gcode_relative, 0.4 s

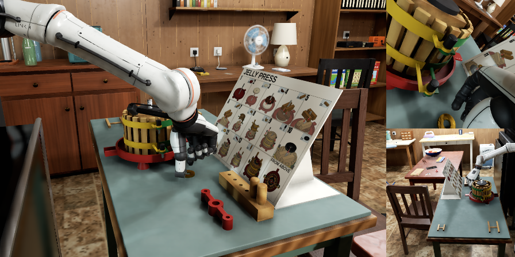R 717 -249 25, 2 1 -100, 70 71 2, 27, tips 23 33 155, 23 100 156, 9 62 105, -14 57 94, -30 55 85. Base. Camera 354 -974 414, 44 84 -31, 89 -46 0

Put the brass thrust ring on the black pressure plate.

G91 G1 X0.1 Y0.4 Z-8.3 A0.0 B0.0 C0.0 S26.7
